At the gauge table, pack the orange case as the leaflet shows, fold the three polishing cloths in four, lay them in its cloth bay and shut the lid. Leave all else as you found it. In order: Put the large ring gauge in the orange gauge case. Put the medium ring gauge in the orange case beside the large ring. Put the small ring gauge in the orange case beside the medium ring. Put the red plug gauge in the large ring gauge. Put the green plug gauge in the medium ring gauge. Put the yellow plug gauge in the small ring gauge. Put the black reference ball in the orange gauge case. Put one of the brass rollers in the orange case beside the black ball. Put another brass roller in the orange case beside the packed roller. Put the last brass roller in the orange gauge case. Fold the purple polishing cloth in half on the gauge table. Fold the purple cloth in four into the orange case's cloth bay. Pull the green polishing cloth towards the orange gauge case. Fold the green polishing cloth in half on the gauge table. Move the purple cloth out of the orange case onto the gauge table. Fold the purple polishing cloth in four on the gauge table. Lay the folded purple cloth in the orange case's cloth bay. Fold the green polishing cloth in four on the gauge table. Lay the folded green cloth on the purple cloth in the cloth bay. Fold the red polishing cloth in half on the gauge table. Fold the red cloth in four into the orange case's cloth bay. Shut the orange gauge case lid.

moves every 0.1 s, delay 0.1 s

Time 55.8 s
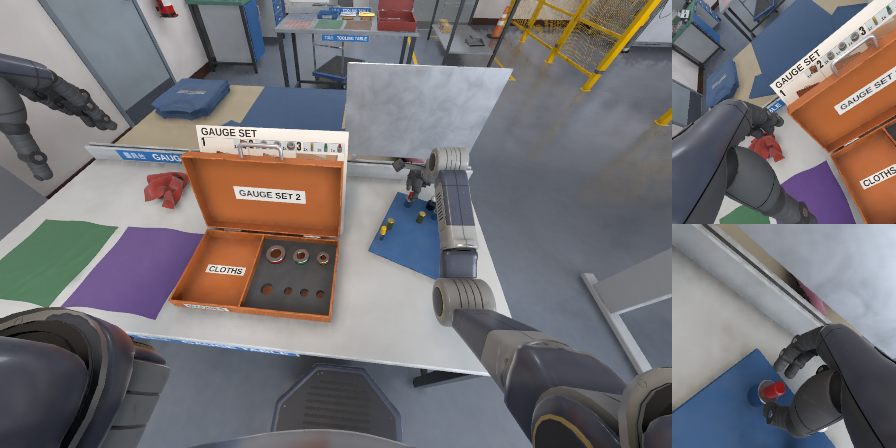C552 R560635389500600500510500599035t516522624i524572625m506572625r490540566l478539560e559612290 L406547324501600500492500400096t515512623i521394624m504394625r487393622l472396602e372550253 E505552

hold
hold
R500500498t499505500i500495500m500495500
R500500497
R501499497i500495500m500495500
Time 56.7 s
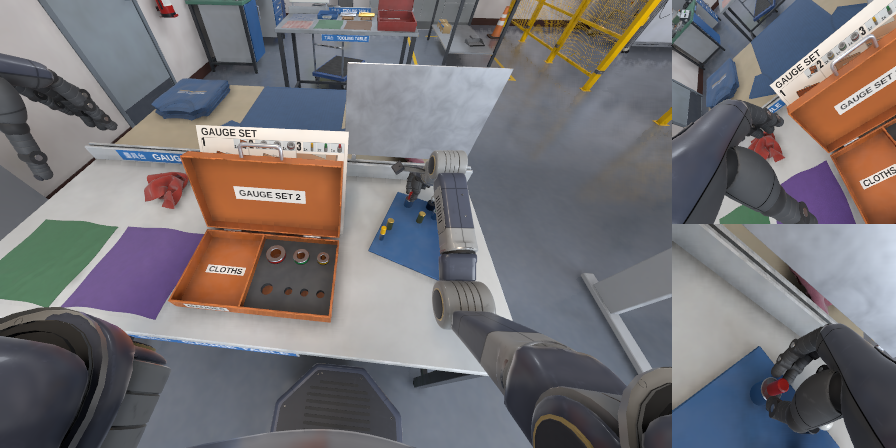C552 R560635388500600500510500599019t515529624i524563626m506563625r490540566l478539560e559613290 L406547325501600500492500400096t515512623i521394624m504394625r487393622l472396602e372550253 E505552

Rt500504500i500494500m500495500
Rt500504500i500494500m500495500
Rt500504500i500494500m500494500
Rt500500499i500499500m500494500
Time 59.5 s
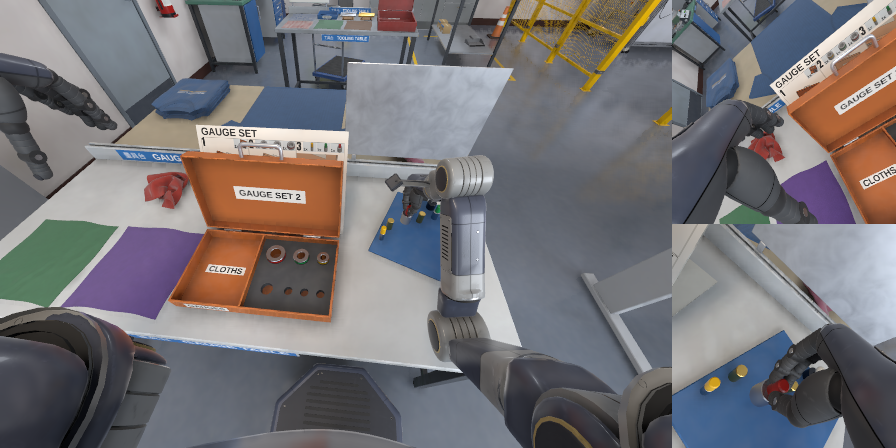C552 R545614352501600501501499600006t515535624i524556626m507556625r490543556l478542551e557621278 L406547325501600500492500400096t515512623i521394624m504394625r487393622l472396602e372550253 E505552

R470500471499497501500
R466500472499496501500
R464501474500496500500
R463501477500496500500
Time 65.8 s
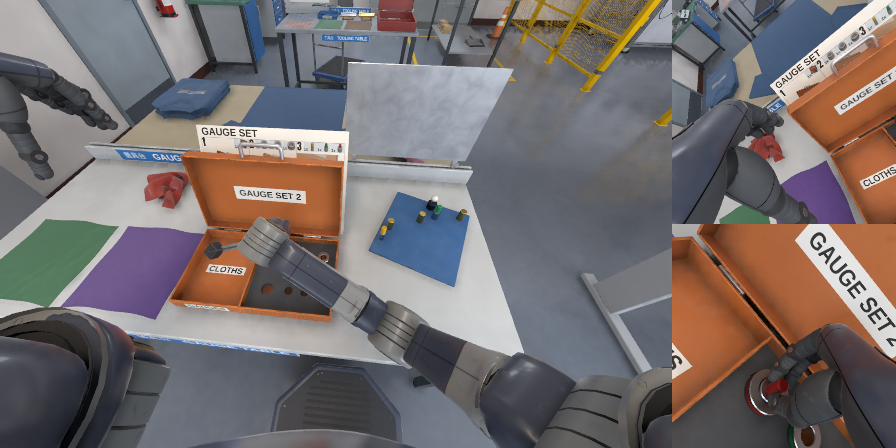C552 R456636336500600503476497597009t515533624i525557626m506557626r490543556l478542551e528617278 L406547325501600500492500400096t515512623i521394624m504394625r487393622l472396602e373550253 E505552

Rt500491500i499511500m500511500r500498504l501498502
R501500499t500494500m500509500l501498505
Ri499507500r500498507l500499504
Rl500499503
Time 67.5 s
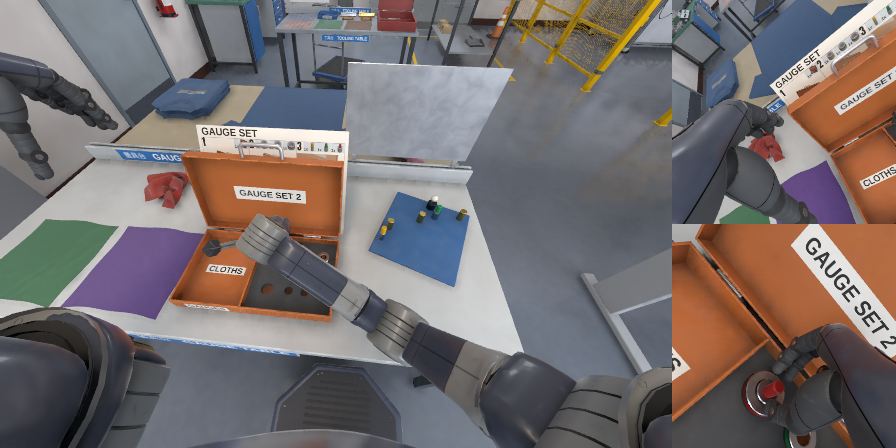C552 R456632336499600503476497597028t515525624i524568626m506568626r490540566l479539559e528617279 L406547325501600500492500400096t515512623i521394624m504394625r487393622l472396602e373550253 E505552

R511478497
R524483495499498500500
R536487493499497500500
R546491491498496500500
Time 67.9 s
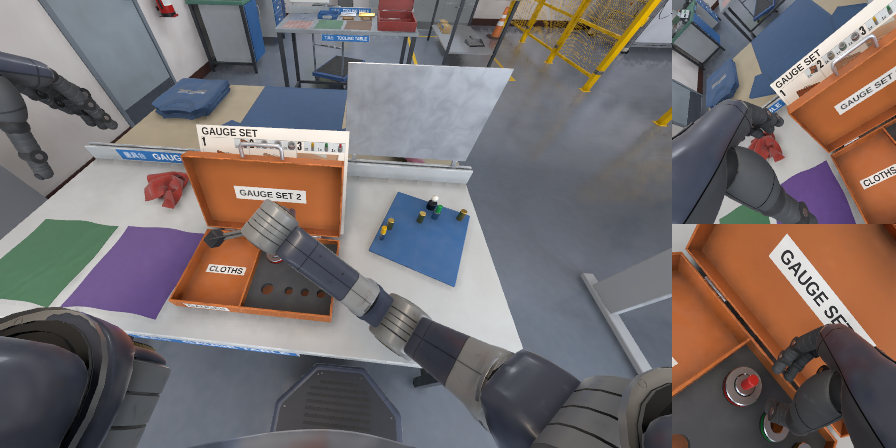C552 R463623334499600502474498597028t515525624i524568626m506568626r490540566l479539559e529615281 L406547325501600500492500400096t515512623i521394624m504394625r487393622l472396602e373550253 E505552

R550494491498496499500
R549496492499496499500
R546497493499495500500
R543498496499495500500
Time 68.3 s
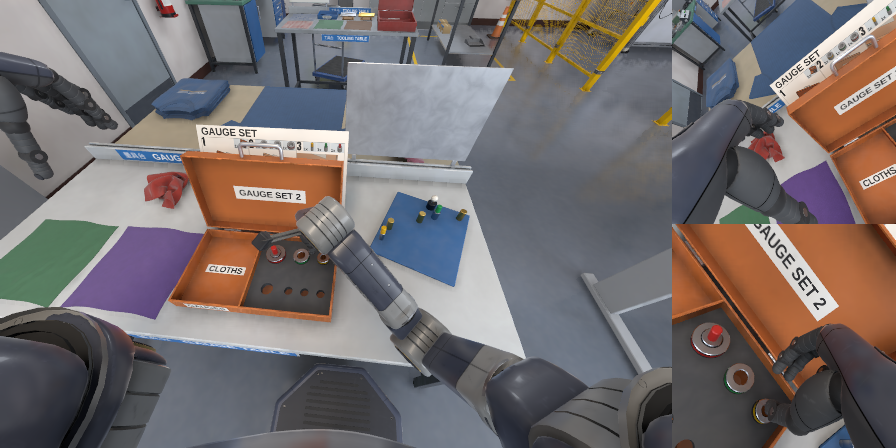C552 R484621331499600500468499595028t515525624i524568626m506568626r490540566l479539559e539622276 L406547325501600500492500400096t515512623i521394624m504394625r487393622l472396602e373550253 E505552

R542498499500495499500
R542498502500494499500
R542498505500494500500
R542499507500494500500
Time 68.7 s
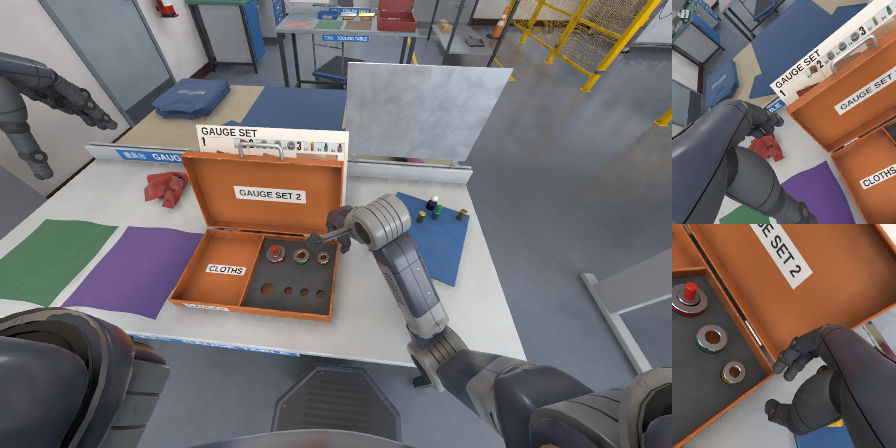C552 R505620332500600500459500591028t515525624i524568626m506568626r490540566l479539559e549626269 L406547325501600500492500400096t515512623i521394624m504394625r487393622l472396602e373550253 E505552

R543499509500494500500
R543499511500493500500
R542498513500493500500
R542499515500493499500
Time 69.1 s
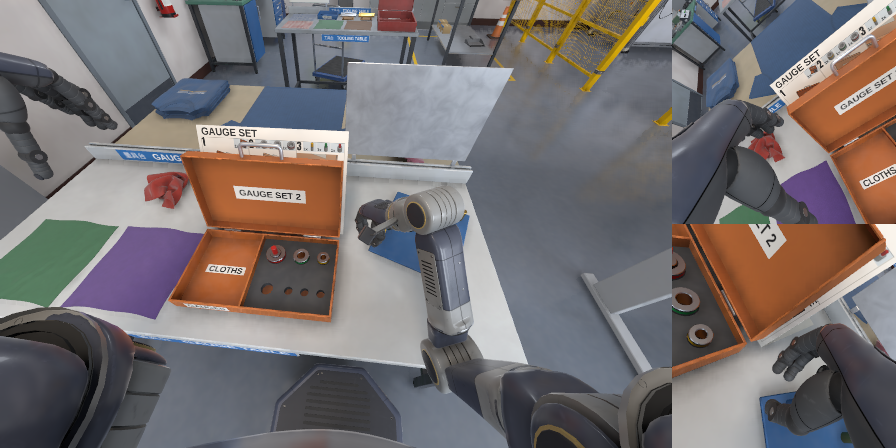C552 R521620336499600500451500587028t515525624i524568626m506568626r490540566l479539559e553627268 L406547325501600500492500400096t515512623i521394624m504394625r487393622l472396602e373550253 E505552

R541499515500493499500
R540499515500493500500
R539499516500493500500
R538499517500493500500
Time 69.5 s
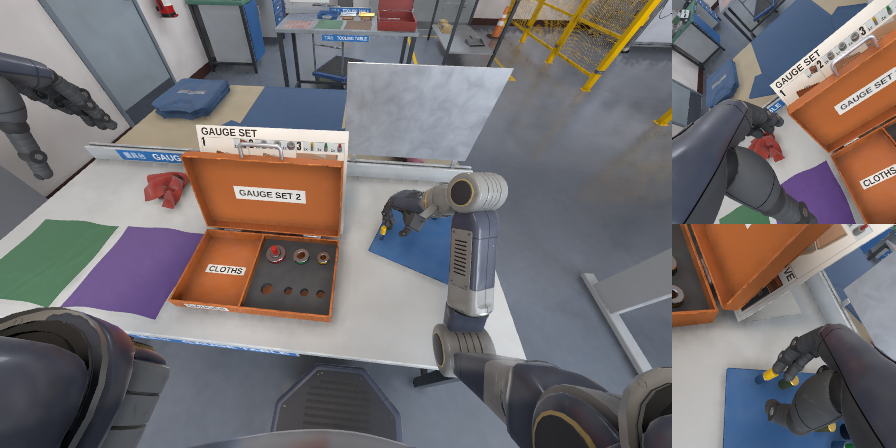C552 R539619344500600500442500581028t515525624i524568626m506568626r490540566l479539559e559625272 L406547325501600500492500400096t515512623i521394624m504394625r487393622l472396602e372550253 E505552

R538500519500492500500
R539501522500491500500
R541501526501490500500
R542502529501490500500
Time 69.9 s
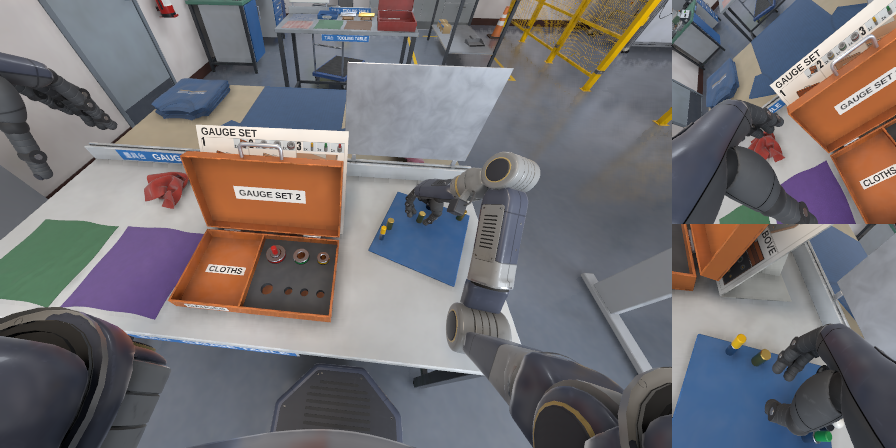C552 R556620353500600499431500573028t515525624i524568626m506568626r490540566l479539559e566619280 L406547325501600500492500400096t515512623i521394624m504394625r487393622l472396602e372550253 E505552

R541503530500490500500
R537505529501491500500
R532506527501492500500
R524508521500494500500
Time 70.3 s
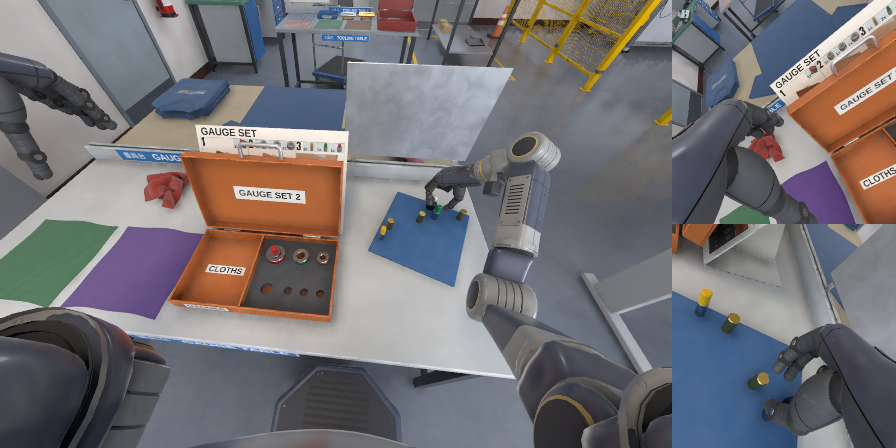C552 R573622367499600500421500562028t515525624i524568626m506568626r490540566l479539559e575609289 L406547325501600500492500400096t515512623i521394624m504394625r487393622l472396602e372550253 E505552

R516510515500496499500
R508517509
R503524504
R500524501
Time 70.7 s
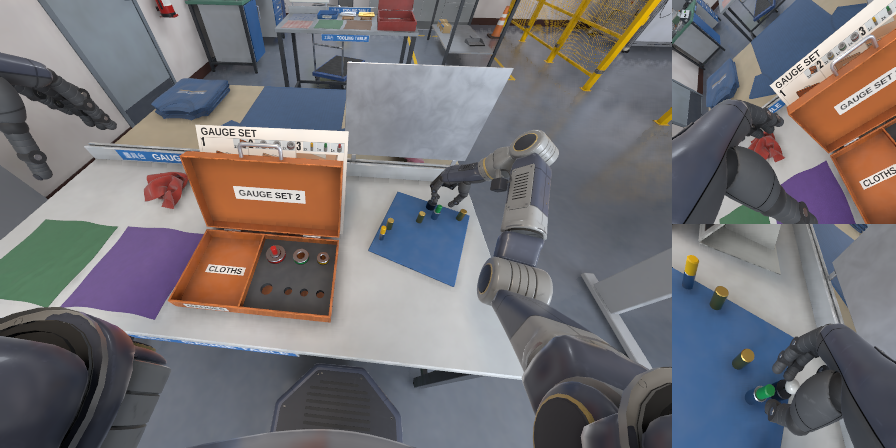C552 R579628373500600499418500558028t515525624i524568626m506568626r490540566l479539559e579601294 L406547324501600500492500400096t515512623i521394624m504394625r487393622l472396602e372550253 E505552

R500518500501500500500
R500510500
hold
hold
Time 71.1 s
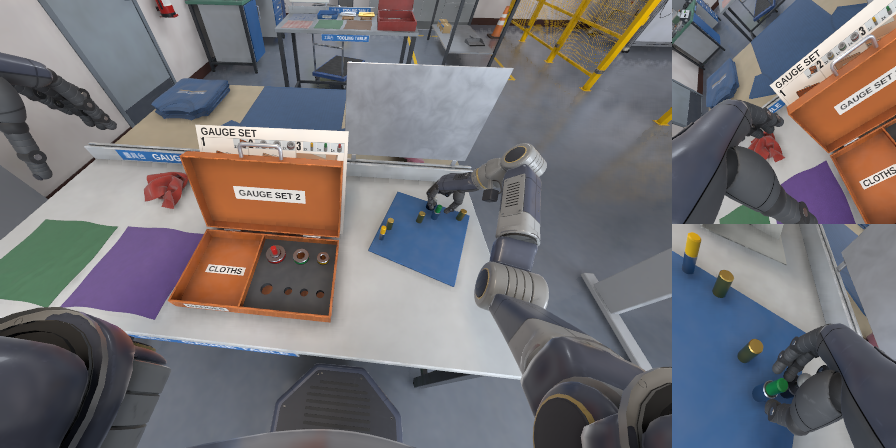C552 R579635374500600500418500558028t515525624i524568626m506568626r490540566l479539559e578603293 L406547324501600500492500400096t515512623i521394624m504394625r487393622l472396602e372550253 E505552

hold
Rt500505500i500493500m500494500
hold
Rt500505500i500493499m500494499
Rt500504500i500493499m500494499
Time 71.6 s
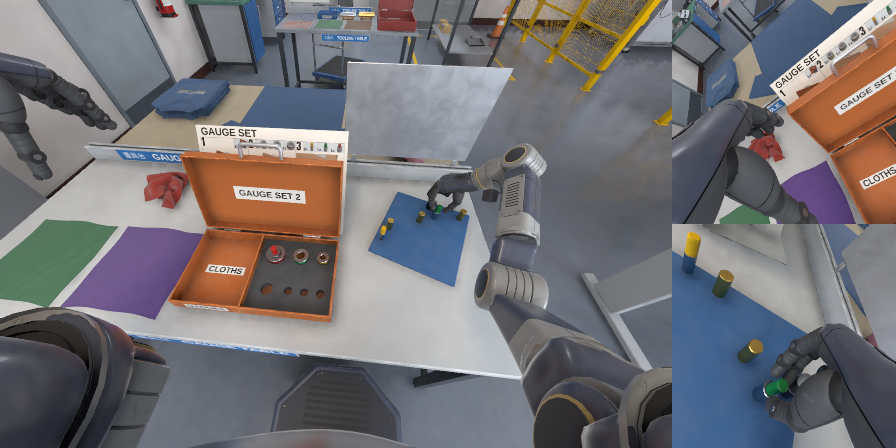C552 R579635374500600500418500558017t515530624i524562626m506563626r490540566l479539559e578604293 L406547324501600500492500400096t515512623i521394624m504394625r487393622l472396602e372550253 E505552

Rt500504500i500494500m500494500
Rt500504500
Rt500505500i499495500m500495500
Rt500500499i499500500m500494500
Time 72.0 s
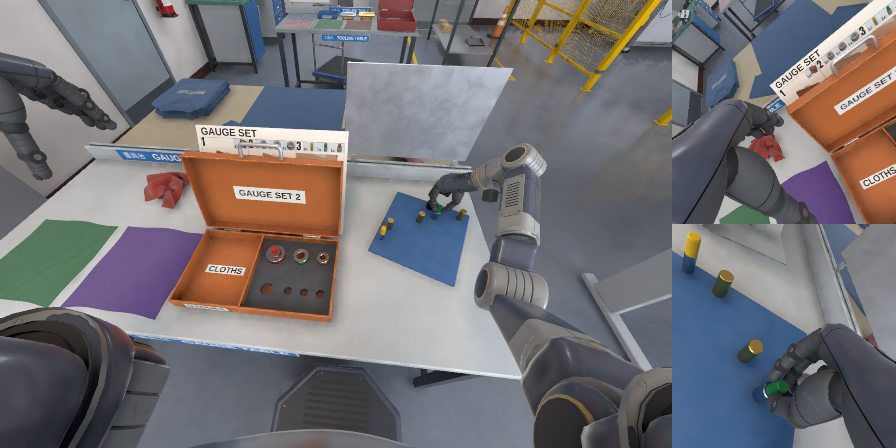C552 R579635374500600500418500558009t515533625i524557626m506557626r490540566l479539559e578604293 L406547324501600500492500400096t515512623i521394624m504394625r487393622l472396602e372550253 E505552

Rt500504499i499497499m500498499
Rt501510497i499494498m500497498r500501498l500500498
Rt501515496i499493498m499496497r500500497
Rt501512497i499494498m499496498l500500497
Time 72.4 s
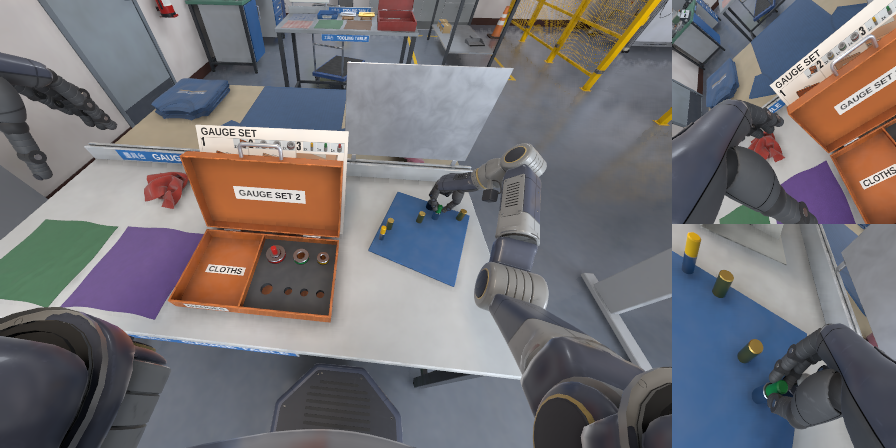C552 R579635374500600500418500558008t515533624i524556626m507556625r490540565l479540559e578604293 L406547325501600500492500400096t515512623i521394624m504394625r487393622l472396602e372550253 E505552

Rr500500497
Rt502511497i498493498m500495498r500500497l501501498
Rl501501498
Rr500500497l501501498
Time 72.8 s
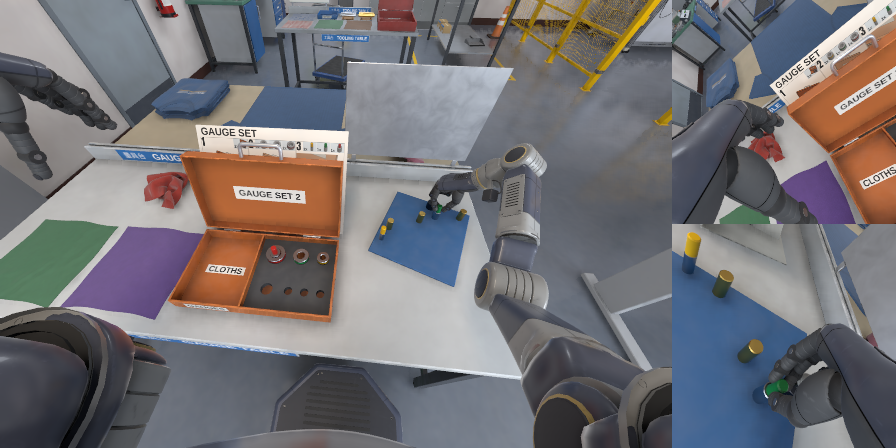C552 R579635374500600500418500558007t514534624i524556626m506555625r491540561l479540555e578604293 L406547325501600500492500400096t515512623i521394624m504394625r487393622l472396602e372550253 E505552

Rt502512496i499493497l500500498
Ri499492497r499500497l500500498
Rr499501497l500500498
Rt502513496l500500498
Rl500501498
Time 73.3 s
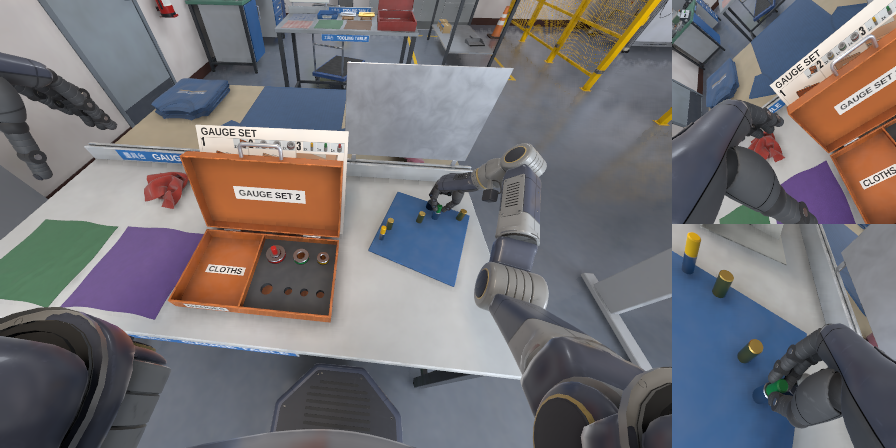C552 R579635374500600500418500558006t514534624i525555626m506555625r490540558l479541553e578604293 L406547325501600500492500400096t515512623i521394624m504394625r487393622l472396602e372550253 E505552

Rm500495497r500501499
Rr500502499l500501499
hold
Rt502514496i497492497
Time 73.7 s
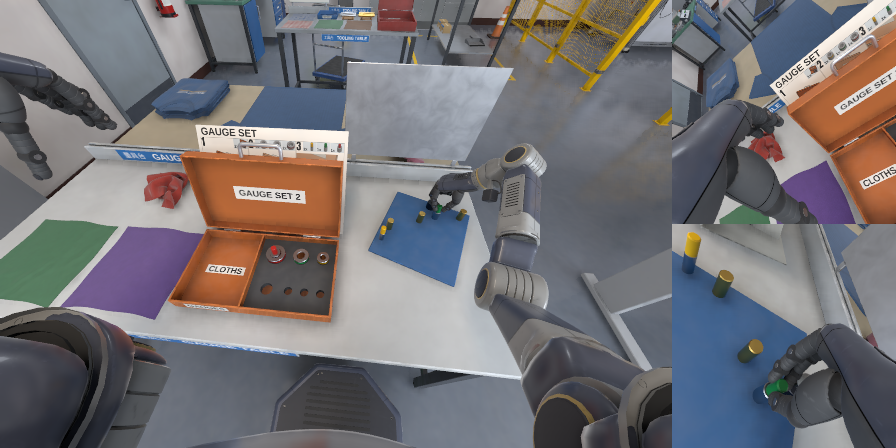C552 R579635374500600500418500558006t515534624i525555626m506555625r490542556l478542551e578604293 L406547324501600500492500400096t515512623i521394624m504394625r487393622l472396602e372550253 E505552

hold
Ri497491497m499494498
R501493498t503514495
R501482498
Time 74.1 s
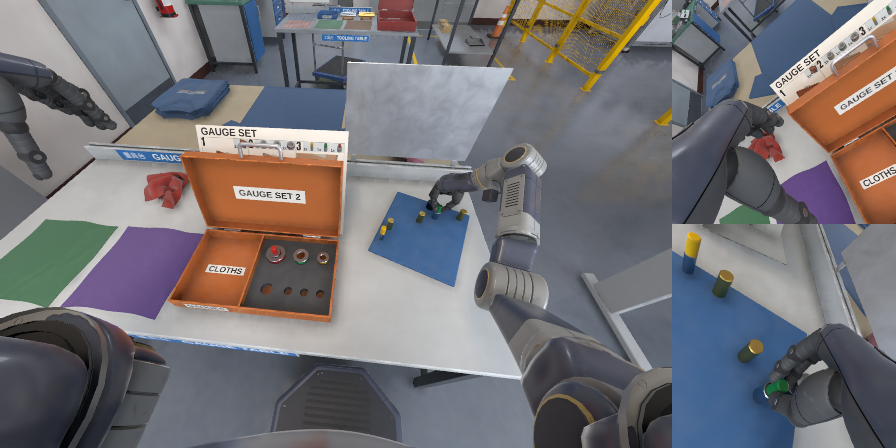C552 R579634374500600500418500558006t514535624i524556626m506556625r490543556l478542551e578604293 L406547324501600500492500400096t515512623i521394624m504394625r487393622l472396602e372550253 E505552

R500474497
R498471494
R493473489500502500500
R484478482500505500500
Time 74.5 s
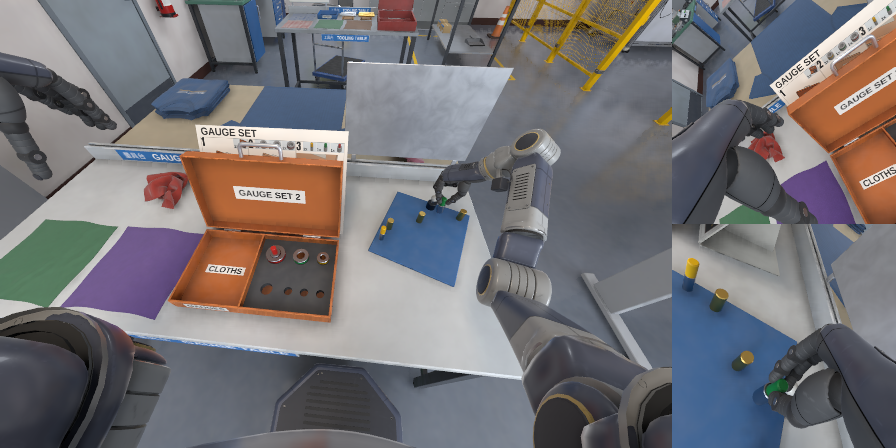C552 R578623372500600500419500558006t515535624i524556626m505555625r490543556l478542551e578602294 L406547324501600500492500400096t515512623i521394624m504394625r487393622l472396602e372550253 E505552

R475483476500507500500
R469486472499508500500
R464488469499509500500
R462490469500510500500
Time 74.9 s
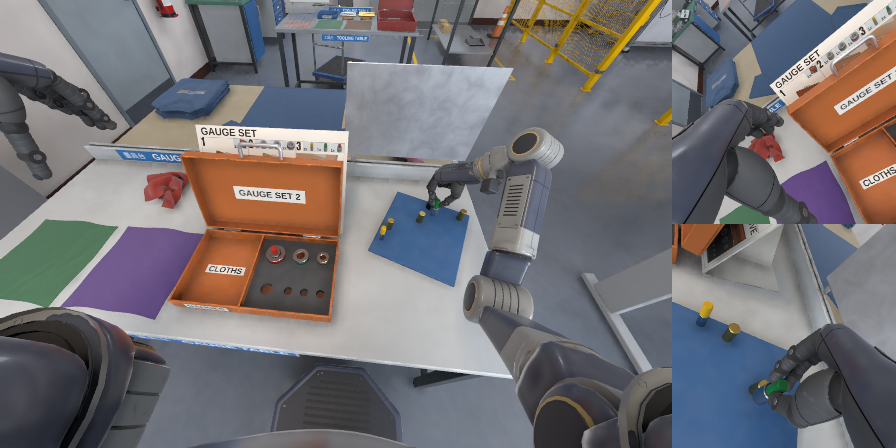C552 R566616361500600500426500567006t515535624i524556626m505555625r490543556l478542551e573610289 L406547324501600500492500400096t515512623i521394624m504394625r487393622l472396602e372550253 E505552

R462493471500510501500
R464497474500509501500
R465499476500508500500
R465499477499508500500
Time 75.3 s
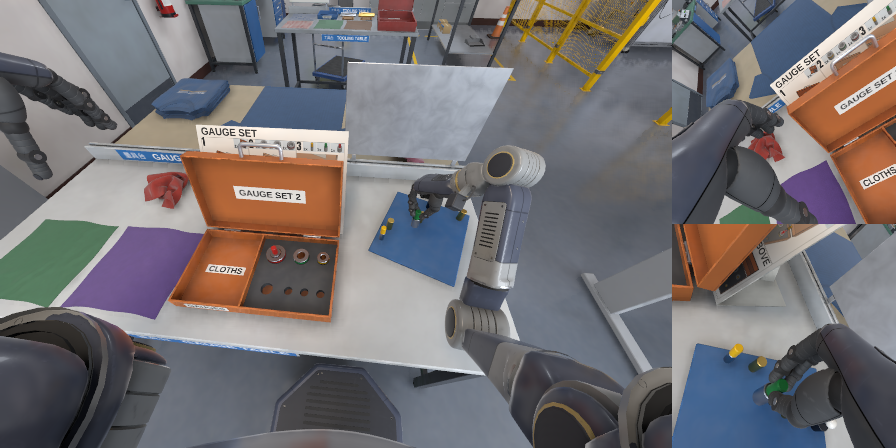C552 R550614349500600501437500577006t515535624i524556626m505555625r490543556l478542551e565619281 L406547325501600500492500400096t515512623i521394624m504394625r487393622l472396602e372550253 E505552

R465500477499508500500
R464500478500508500500
R463500479500508501500
R463501480500508501500
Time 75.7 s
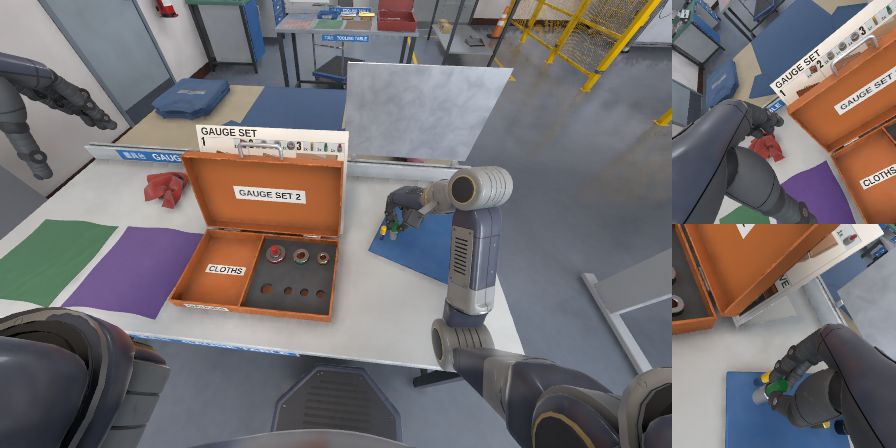C552 R533614340500600500447500585006t515535624i524556626m505555625r490543556l478542551e558623275 L406547325501600500492500400096t515512623i521394624m504394625r487393622l472396602e372550253 E505552

R463501482500508500500t501514496i498490496
R463500484500508500500
R462501487499507500500
R462501491500507500500
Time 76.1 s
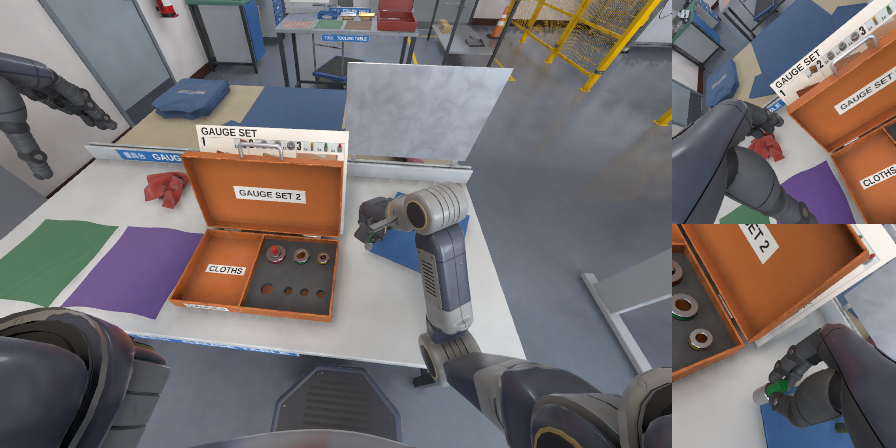C552 R514615332500600500459500591006t513534624i524555626m505555625r490543556l478542551e551626271 L406547325501600500492500400096t515512623i521394624m504394625r487393622l472396602e373550253 E505552

R462502494500507500500
R462503496500506501500
R461504498500506501500
R460505500500506500500
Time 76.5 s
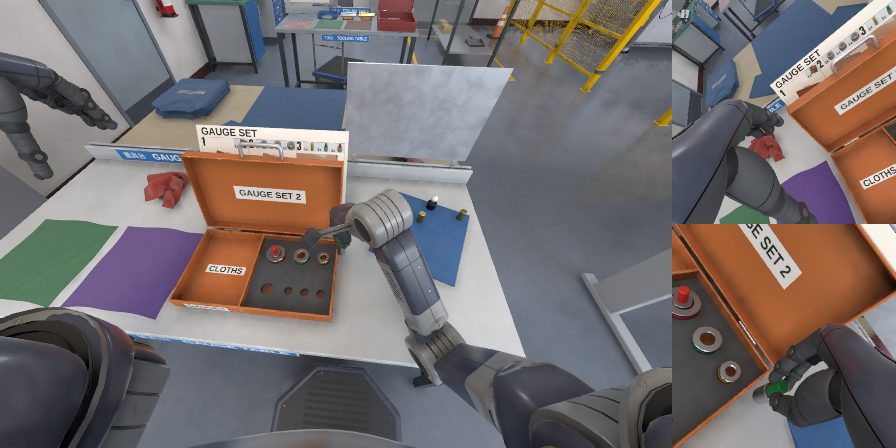C552 R499617330500600500467500594006t513534624i524555626m505555625r490543556l478542551e547625273 L406547325501600500492500400096t515512623i521394624m504394625r487393622l472396602e373550253 E505552

R460507501500505500500t504514495
R460508504501504501500
R464510507501503501500
R471511508500502500500
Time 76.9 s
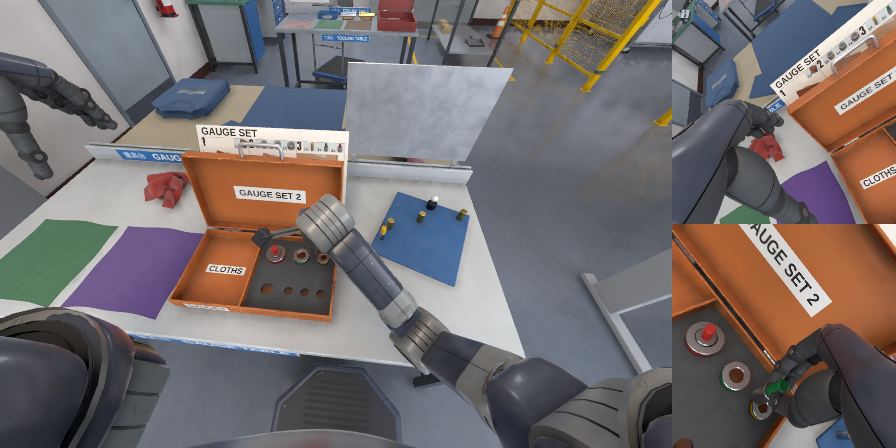C552 R481620332500600500474500597006t514534624i524555626m505555625r490543556l478542551e539621277 L406547325501600500492500400096t515512623i521394624m504394625r487393622l472396602e373550253 E505552

R480512506500501500500
R491512502
R498509500
hold
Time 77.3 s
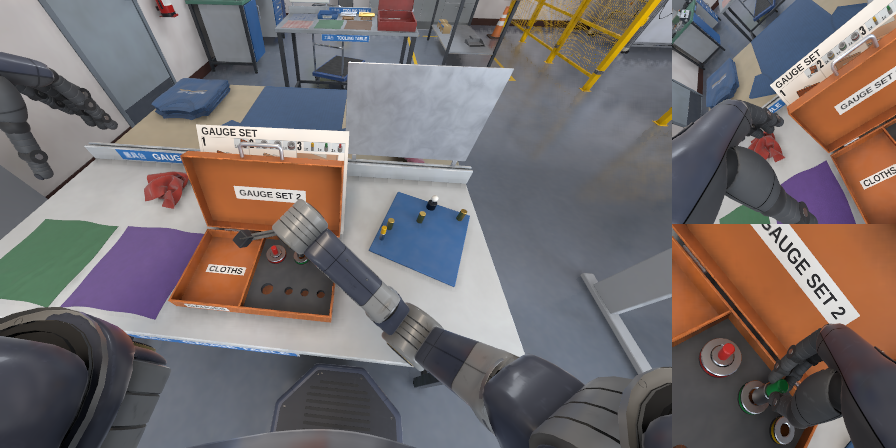C552 R473626334500600499476501597006t514534624i524555626m505555625r490543556l478542551e535620278 L406547325501600500492500400096t515512623i521394624m504394625r487393622l472396602e373550253 E505552

R501500499
hold
hold
R502499499501501501500
R503500498504501503500
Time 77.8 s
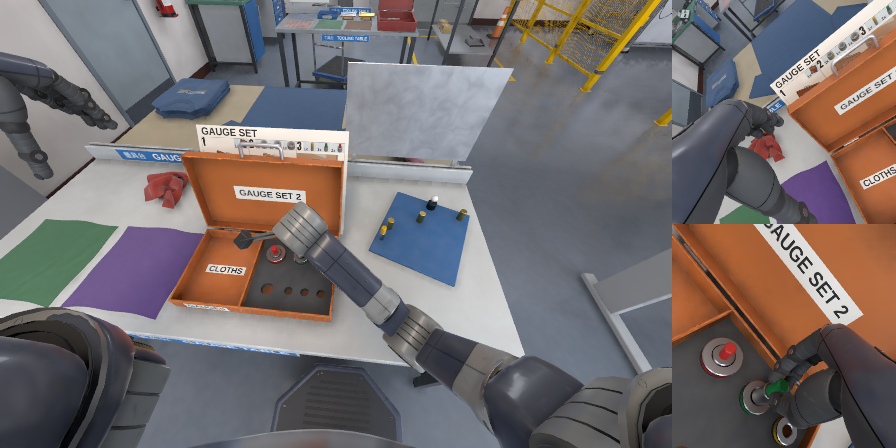C552 R473627334500600500476500597006t514534624i524555626m505555625r490543556l478542551e536620277 L406547325501600500492500400096t515512623i521394624m504394625r487393622l472396602e373550253 E505552

R503501498504500503500
R502501498
R501501499
R501502499
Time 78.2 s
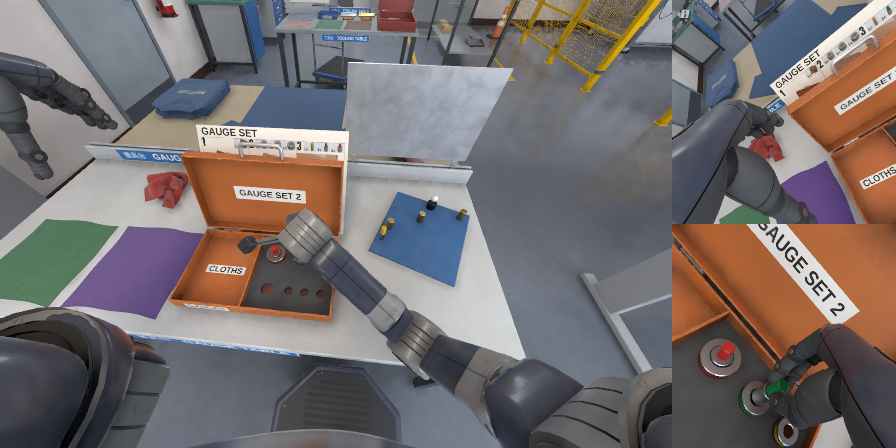C552 R474627334497600504476496597006t514534624i524555626m505555625r490543556l478542551e538622275 L406547325501600500492500400096t515512623i521394624m504394625r487393622l472396602e373550253 E505552

R501503499
R501502499
R501502499
R501502499
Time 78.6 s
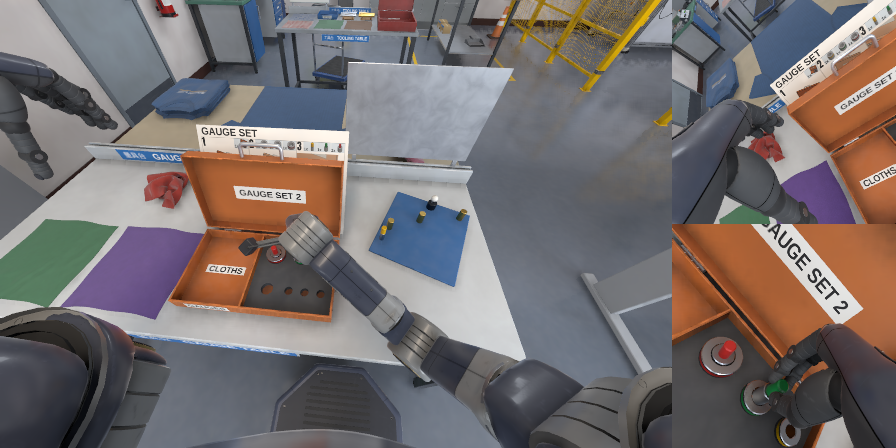C552 R474629334497600504476496597006t514534624i524555626m505555625r490543556l478542551e538623274 L406547325501600500492500400096t515512623i521394624m504394625r487393622l472396602e373550253 E505552

R501502499
R501502499
R500502499
R500503499
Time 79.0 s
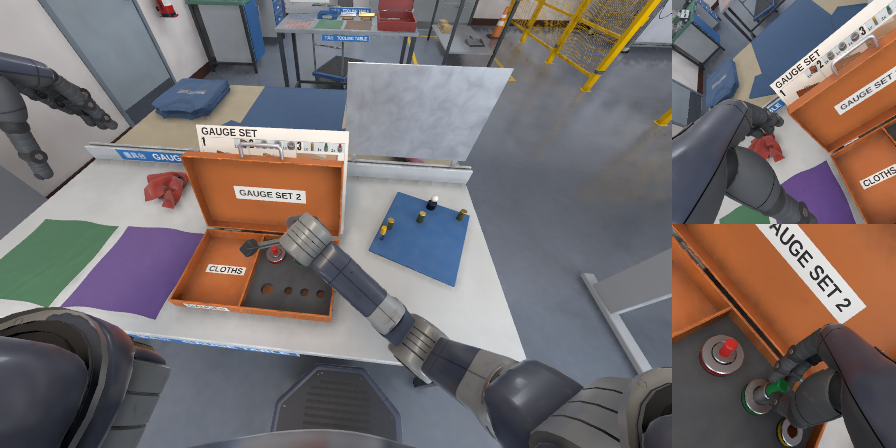C552 R474630334497600504476496597006t514534624i524555626m505555625r490543556l478542551e538623273 L406547325501600500492500400096t515512623i521394624m504394625r487393622l472396602e373550253 E505552

R501503499
R501502499
R501502499
R501502499
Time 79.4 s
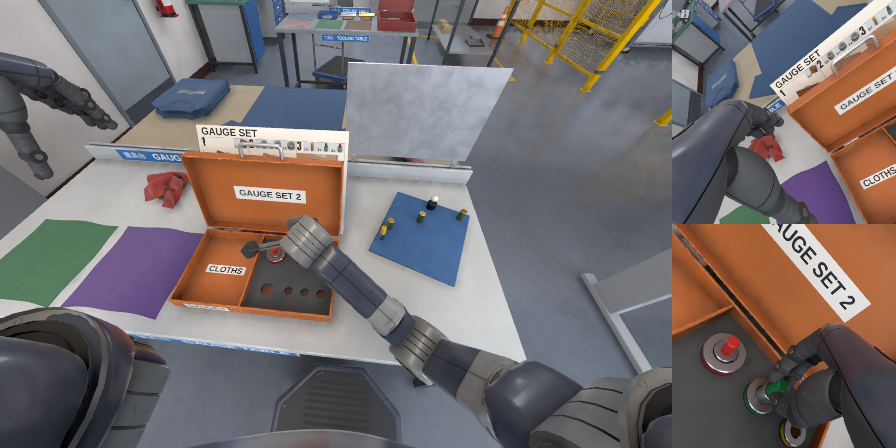C552 R474631334497600504476496597006t514534624i524555626m505555625r490543556l478542551e539623273 L406547325501600500492500400096t515512623i521394624m504394625r487393622l472396602e373550253 E505552

R501502499
R501502499
R501502499
R501502499
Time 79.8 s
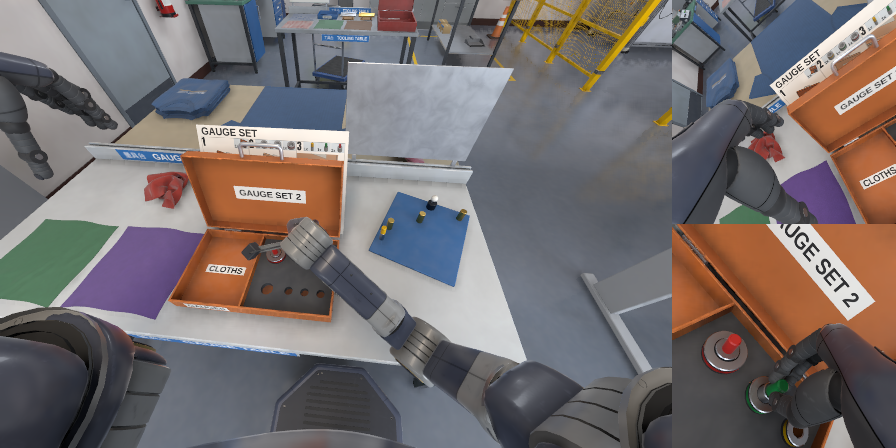C552 R474633334497600504476496597006t514534624i524555626m505555625r490543556l478542551e539624272 L406547325501600500492500400096t515512623i521394624m504394625r487393622l472396602e373550253 E505552

R501502499
R501502499
R501502499
R501502499
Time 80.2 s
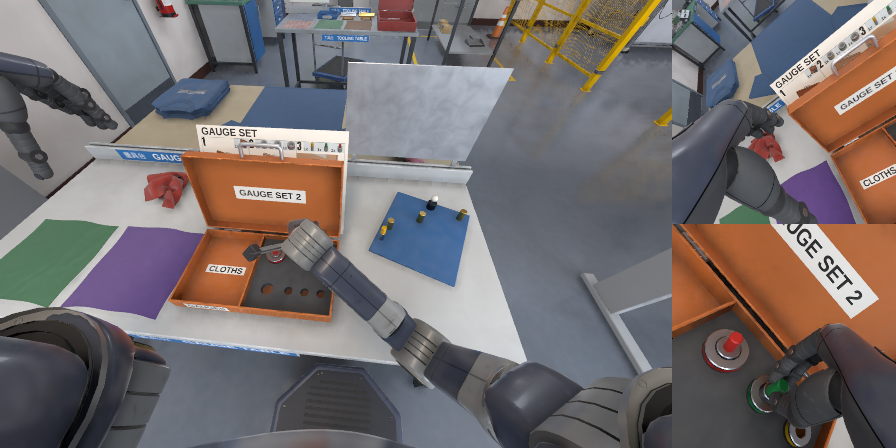C552 R474634334497600504476496597006t514534624i524555626m505555625r490543556l478542551e540624272 L406547325501600500492500400096t515512623i521394624m504394625r487393622l472396602e373550253 E505552

R501502499
hold
hold
hold
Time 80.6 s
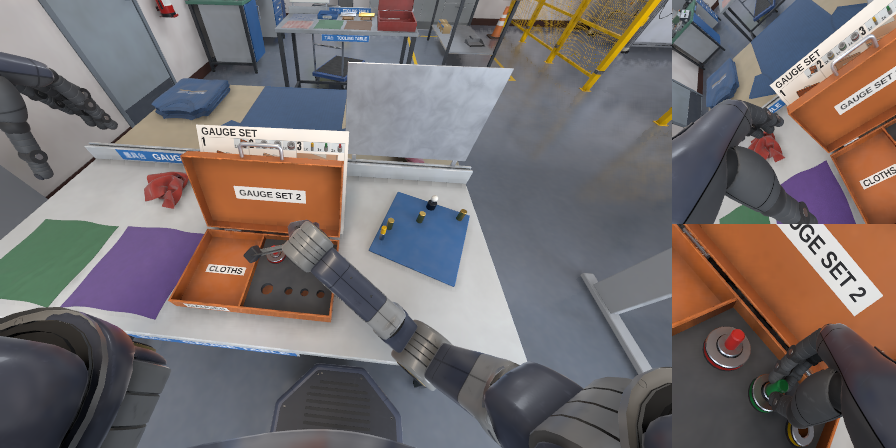C552 R474635334497600504476496597006t514534624i524555626m505555625r490543556l478542551e540625271 L406547325501600500492500400096t515512623i521394624m504394625r487393622l472396602e373550253 E505552

Rt502507498i499495498m500497498
Rt499500500i500499500m500499500
Rt500499500i500502500m500502500
Rt500498500i500503500m500503500
Rt500497500i500504500m500504500
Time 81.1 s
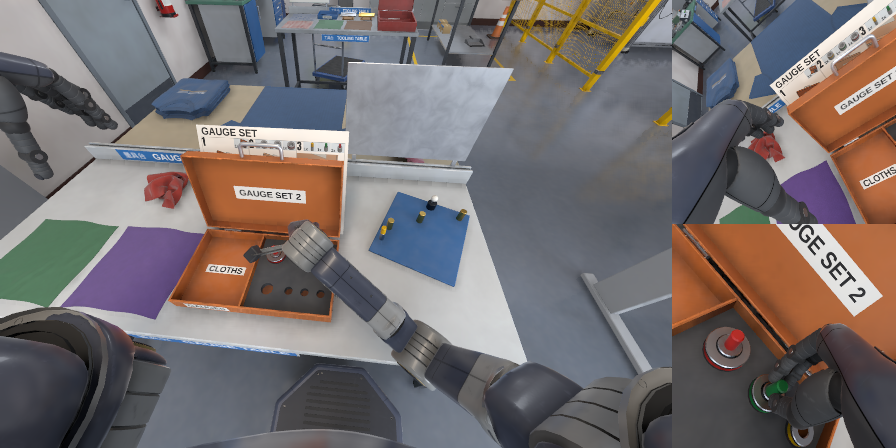C552 R474635334497600504476496597010t514532624i524557626m505557626r490543556l478542551e540625271 L406547325501600500492500400096t515512623i521394624m504394625r487393622l472396602e373550253 E505552

Rt501492500i501511500m500510500r500499502l500499501
Rt501492500i499510500m500510500r500497503l501497503
Rt501496500r500498506l501498505
Rm501503500r500499504
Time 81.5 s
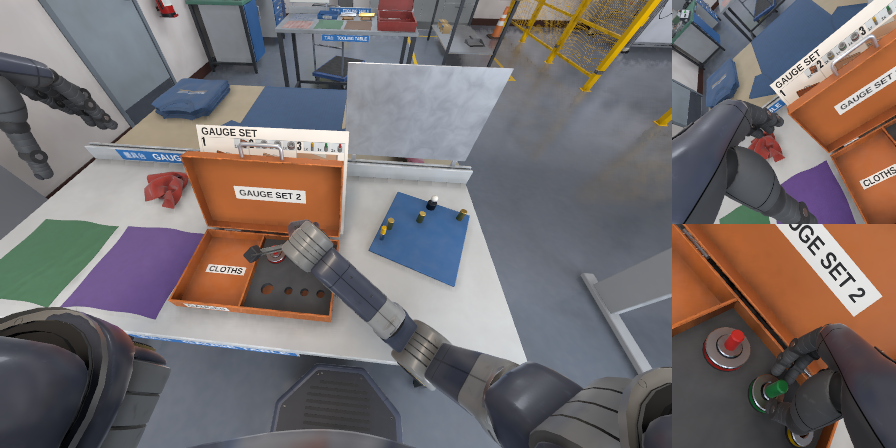C552 R474635335497600504476496597026t515525624i524567626m505566625r490541558l478540553e540624271 L406547325501600500492500400096t515512623i521394624m504394625r487393622l472396602e373550253 E505552

Ri500500499r500500503l500500502
Rr500500502l500500502
Rr500500502
Rr500500502
Rr500500502l500500502
Rr500500502
Rr500500502
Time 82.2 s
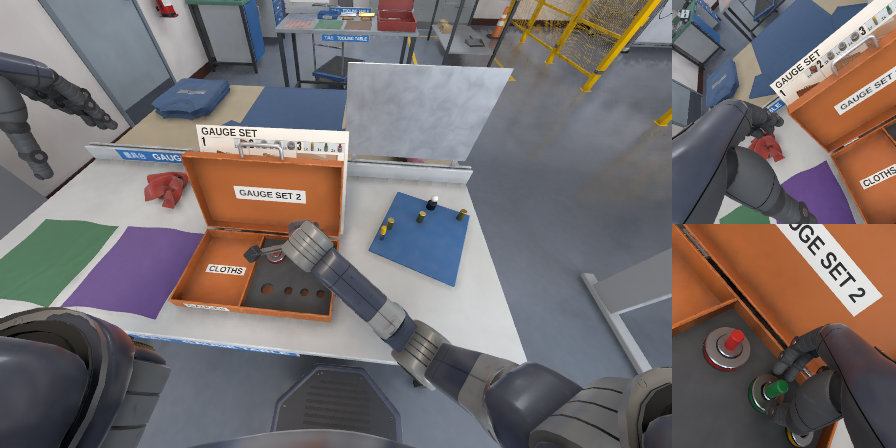C552 R474635335497600504476496597027t515526624i524567625m506568625r490540565l478539558e540624271 L406547325501600500492500400096t515512623i521394624m504394625r487393622l472396602e373550253 E505552

Rl501500501
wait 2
R500488498
R501478498
R505477497e498493512
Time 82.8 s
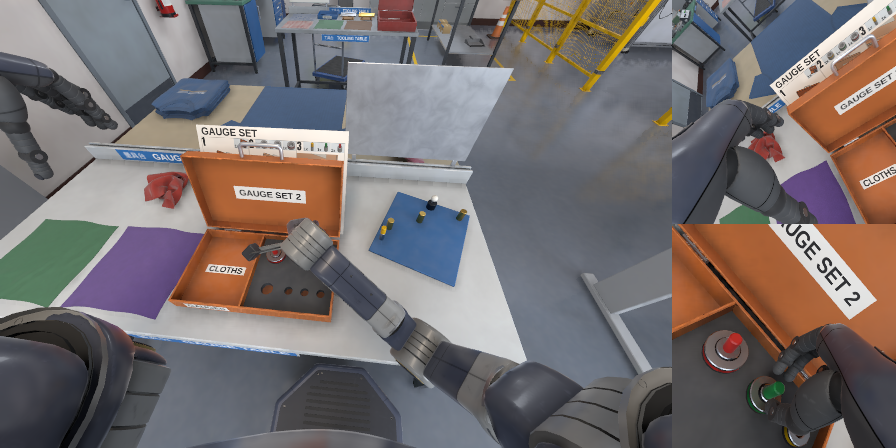C552 R474632334497600504476495597027t515526624i524568625m506568625r490540566l479539559e539624272 L406547325501600500492500400096t515512623i521394624m504394625r487393622l472396602e373550253 E505552

R511480497
R524484496499500499500
R537489495498500498500
R544493494497500498500
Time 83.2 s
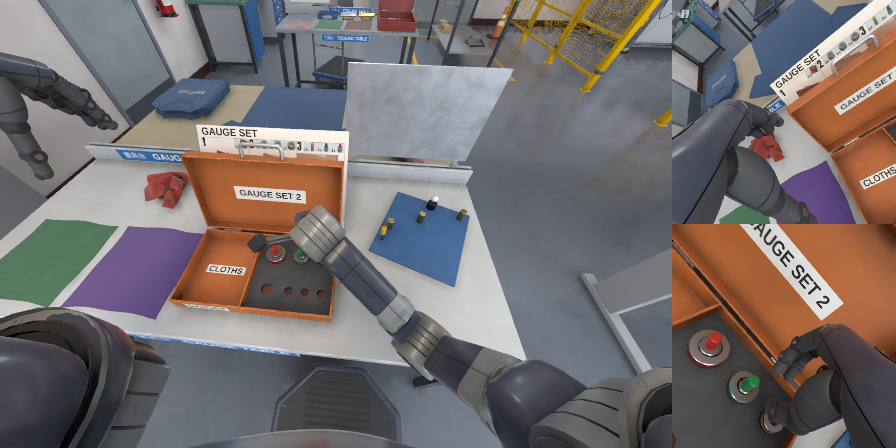C552 R481624333498600503476497597027t515526624i524568625m506568625r490540566l479539559e540623275 L406547325501600500492500400096t515512623i521394624m504394625r487393622l472396602e373550253 E505552

R546495495498500498500
R544497498
R540499501
R539500506
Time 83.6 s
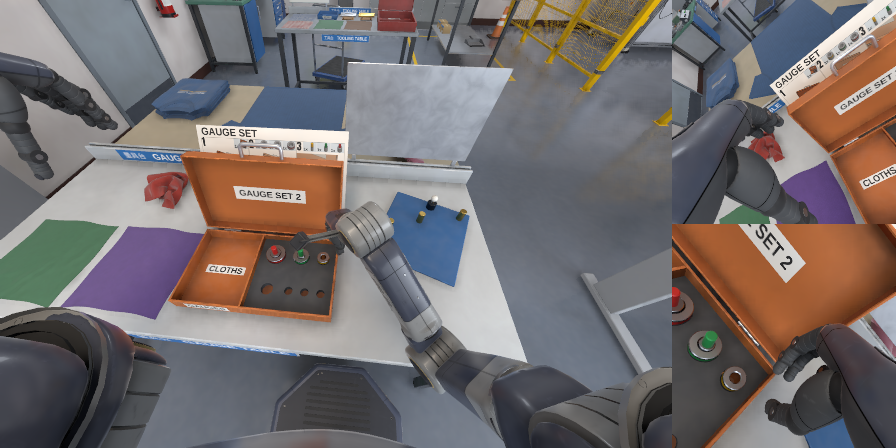C552 R501622332500600501476499597027t515526624i524568625m506568625r490540566l479539559e547626270 L406547325501600500492500400096t515512623i521394624m504394625r487393622l472396602e373550253 E505552

R539500511
R538499516
R537499519
R534500520
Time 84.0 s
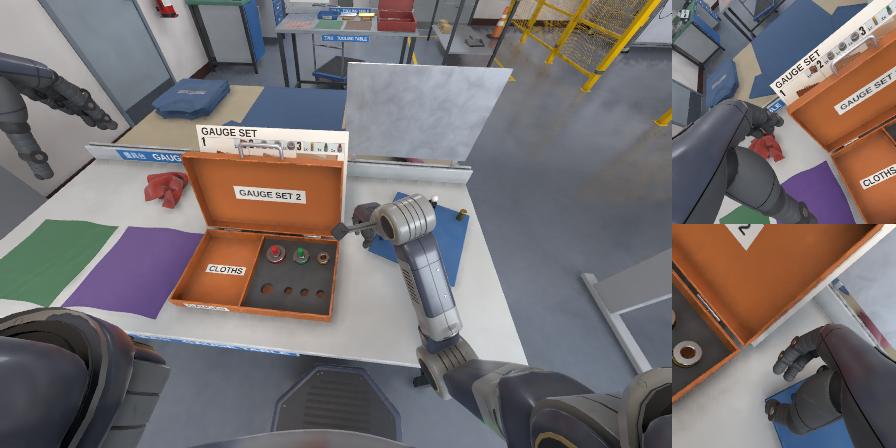C552 R517622338500600501476499597027t515526624i524568625m506568625r490540566l479539559e552627267 L406547325501600500492500400096t515512623i521394624m504394625r487393622l472396602e373550253 E505552

R530501522
R527506525500500500500
R524513526
R515519518
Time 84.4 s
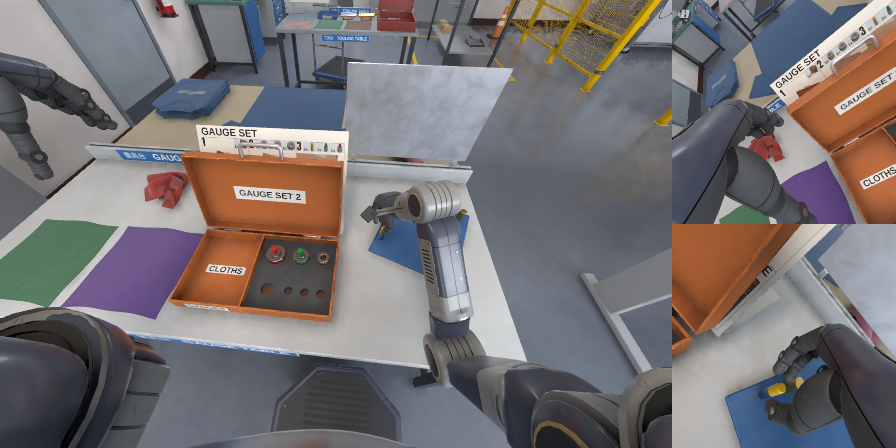C552 R530625349500600500476500597027t515526624i524568625m506568625r490540566l479539559e555626270 L406547325501600500492500400096t515512623i521394624m504394625r487393622l472396602e373550253 E505552

R506521509
R502520502
R501516499
R500508499
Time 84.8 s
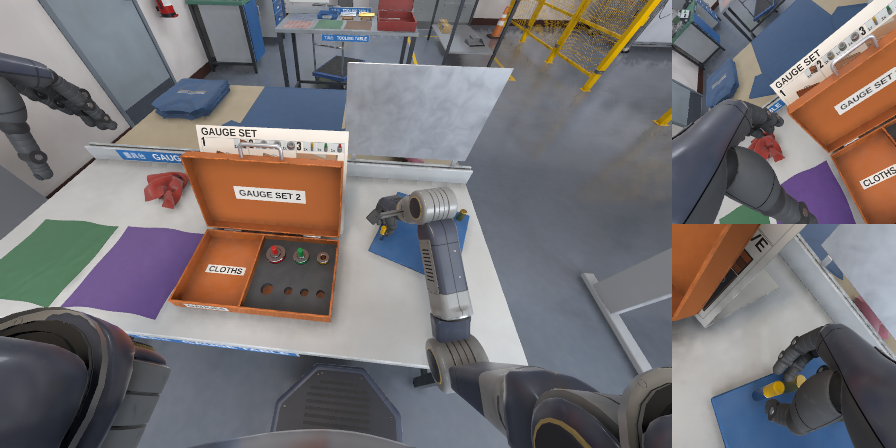C552 R533633353500600500476500597027t515526624i524568625m506568625r490540566l479539559e556627268 L406547325501600500492500400096t515512623i521394624m504394625r487393622l472396602e372550253 E505552

hold
R501500499
hold
Rt500504500i500497500m500495500
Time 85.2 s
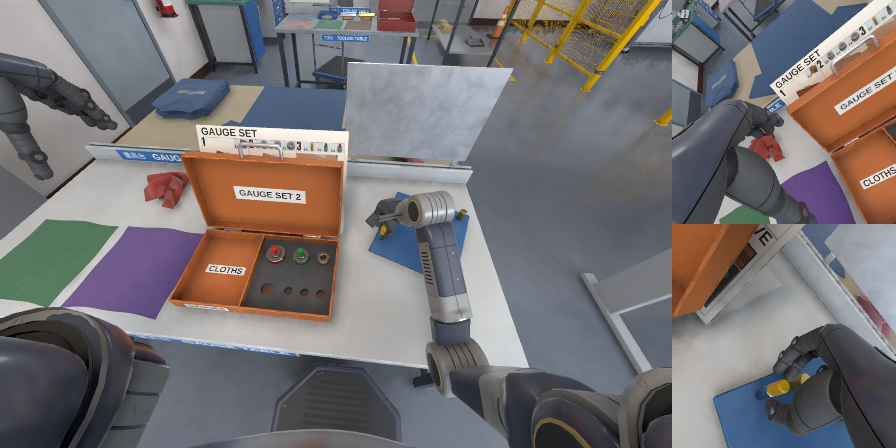C552 R533635353500600500476500597027t515526624i524568625m506568625r490540566l479539559e555627266 L406547325501600500492500400096t515512623i521394624m504394625r487393622l472396602e372550253 E505552

Rt500505500i500496500
R501499499t500505500m500495500
Rt500505500i500496500m500494500
Rt500504500i500496500m500495500
